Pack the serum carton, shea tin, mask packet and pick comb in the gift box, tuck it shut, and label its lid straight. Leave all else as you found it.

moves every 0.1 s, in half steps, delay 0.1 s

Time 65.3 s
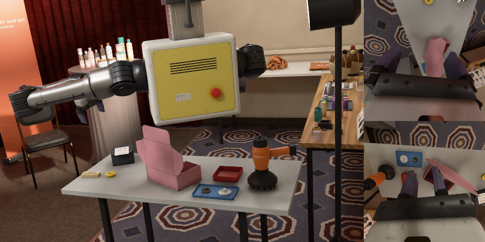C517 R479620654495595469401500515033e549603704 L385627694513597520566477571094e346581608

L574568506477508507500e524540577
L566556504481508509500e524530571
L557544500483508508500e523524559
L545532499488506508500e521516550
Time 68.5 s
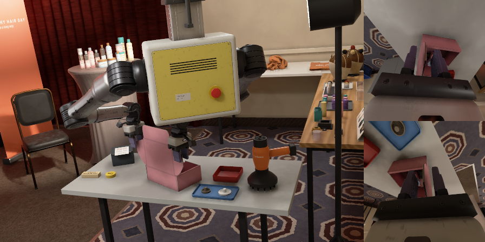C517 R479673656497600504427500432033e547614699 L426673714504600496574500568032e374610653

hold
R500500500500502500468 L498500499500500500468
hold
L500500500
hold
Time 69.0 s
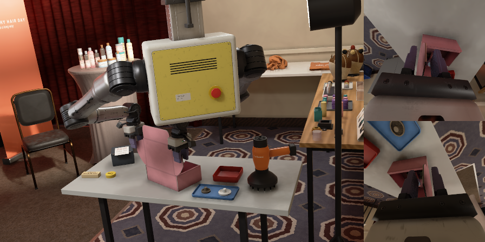C517 R479673656497600504426500433026e547614699 L425673714504600496574500568027e374610653

hold
hold
hold
hold
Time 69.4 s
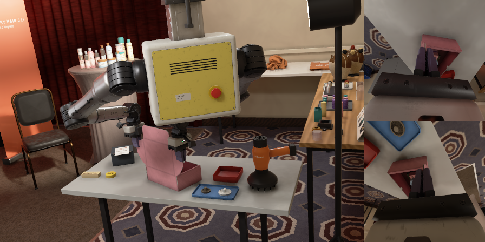C517 R479673656497600504426500433002e547614699 L426673714504600496574500568002e374610653

R507498508500478500500e503478512 L508500506500522500500
R515498516500456500500e508462521 L516500512500544500500
R518500524500446500500e511456523 L524500515500554500500
R515500525500446500500 L525500514500554500500
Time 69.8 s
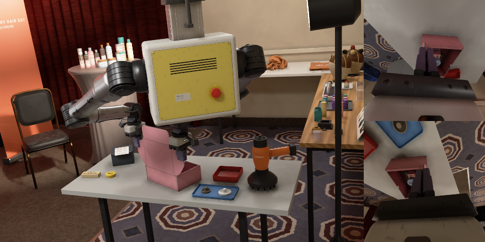C517 R480673657496600503437500422002e548610701 L427673715504600495583500556002e375610655

R511500523500446500500 L524500509500554500500
R509500524500446500500 L525500507500554500500
R506498525500446500500 L527500504500554500500
R505500527500444500500 L528500502500554500500
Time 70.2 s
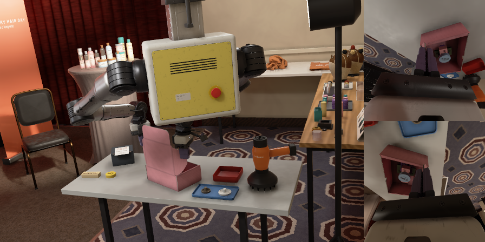C517 R483673662495600501471500404002e550602705 L432673718501600494598500519002e380609660

R502500529500442500500e492452516 L527500499502558501500
R499500530500440500500 L529500496500560500500
R495500531500438500500 L529500494500564500500
R492500532500436500500 L531500490500564500500
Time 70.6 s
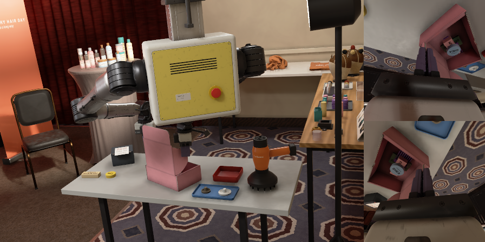C517 R484673668494600499513499401002e549593708 L438673717498600494597500478002e383608664

R488500530499438502500 L530500488499562502500e512488517
R488500525499442502500 L526502488497556501500e512488517
R491500520498454504500 L520502490497544501500
R492502516497466505500 L515502492497534503500
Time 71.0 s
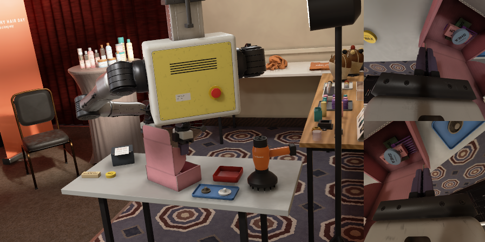C517 R482673674495600496555499416002e546586709 L444673715495600494578500437002e386606667

R499506513494476508500 L514506498492524507500
R505510513489486515500 L514510504488514512500
R513514515484492519500 L515514509483508518500
R515518516481494522500 L516518512479506521500
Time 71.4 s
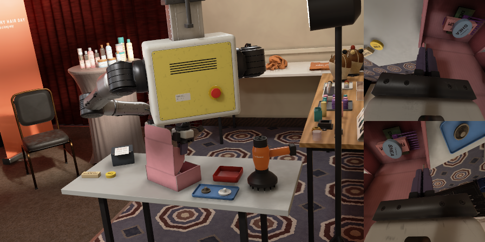C517 R481674677489599490569500428002e549585710 L447674714489599490565500424002e391605671

R516520514478496523500 L516522514478502523500
R515522511478500523500e554522492 L514522513480500524500
R515524509478502523500 L514524513479500526500
R514524509478502523500 L512524512480498524514
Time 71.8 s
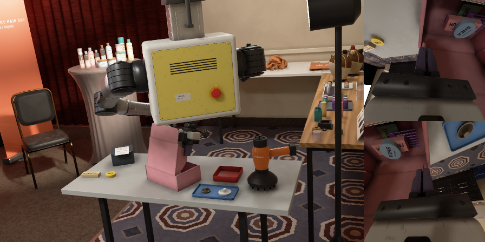C517 R484679681473593475571501429002e562590709 L450678717473593475564498423002e405607678

R510516507486502516500 L509516509486498516500
R504506502495500506500
hold
hold
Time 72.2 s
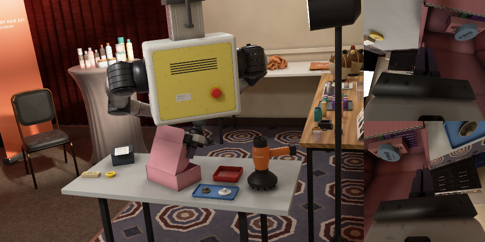C517 R486682682463587466569501428002e569595706 L452682719463586466565498424008e417609681

hold
hold
hold
L514488513
L528478526
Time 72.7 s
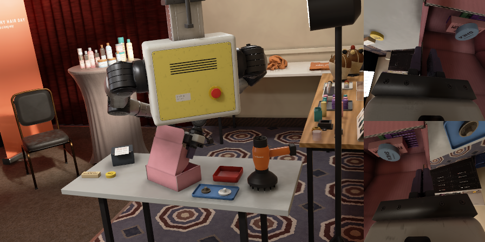C517 R486682682463587466570502428002e569595706 L452682719463586466565498424016e417609681

L530472530496490494500
L518476524491478487500
L493476521487464476500
L473476520484452468500
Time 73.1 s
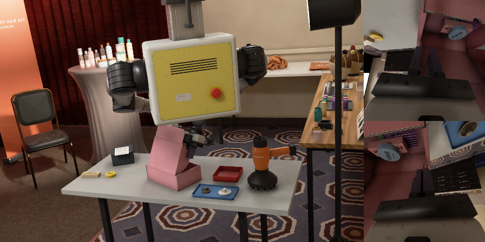C517 R486682682463587466570502428002e569595706 L457677724469587460570493429016e423607683

L458478518485446462500
L457480513488446459540
L455484508493446459540
L455486501496446461540
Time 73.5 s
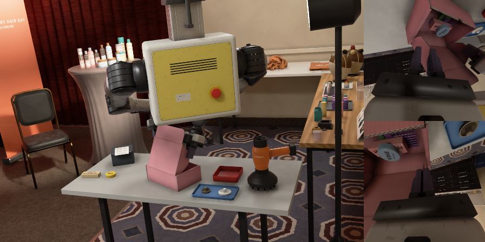C517 R486682682463587466570502428002e569595706 L450672728509584447585466461016e414608681

R500502500497500501500 L459492494499446460540
R502504501497500503500 L463496485503448460540
R502506501492500507500 L467504471508448460540
R504512502490500511500 L472510456511452463540
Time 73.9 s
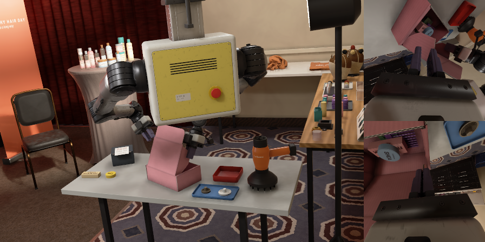C517 R486682682463586466570502428002e570595706 L441670727552575459580441494016e396613670

R505518503486500516500 L481522432507466475540
R506524505483500518500 L494530413504482486540
R508524506482500520500 L509536405503492495540
R506522505484500521500 L520538405501498498540
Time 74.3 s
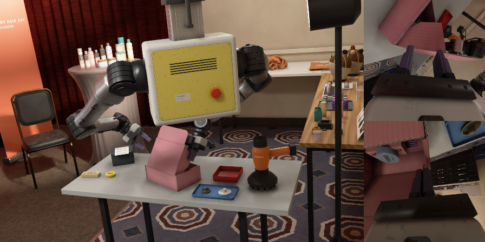C517 R487685683454578457570502428002e576604702 L437674714573565479567427509048e379621649

R505518504488500516500 L528538412
R505514504490500511500 L531534424
R503510503495500506500 L530530439
R501506503497500505500 L529528456
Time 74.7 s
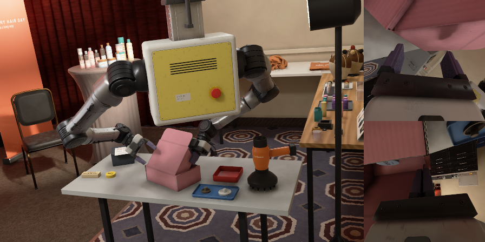C517 R488689684446568450570502428002e581614695 L442682695574564480567426510084e373624636

L527528480
L522526499
R500500500 L519524511
R500500500500500500514 L515520511
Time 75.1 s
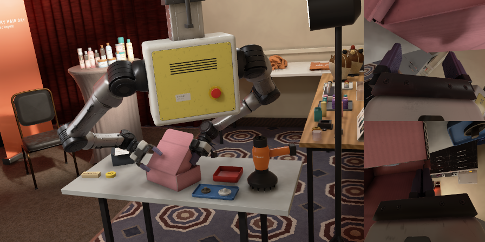C517 R488690684445566449569502428002e581615694 L448687690574564480567426510088e375627634

L508512506
hold
R498500499499500502500
L502500501
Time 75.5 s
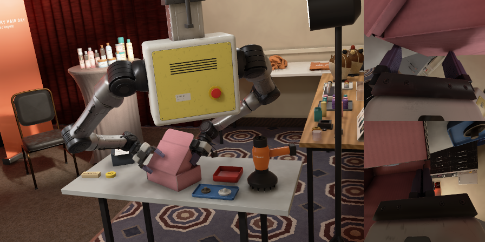C517 R488690684445566449569502428002e581615694 L450690691574564480567426510088e377629635

hold
hold
hold
hold
R515482511e513482506
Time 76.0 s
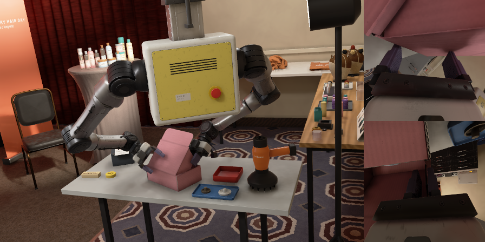C517 R488690684445566449569502428016e581616694 L450690691574564480567426510088e377629635

R528466526e527468508
R535456538e532466508
R527456541500500500540e525468507
R512450554503500497540
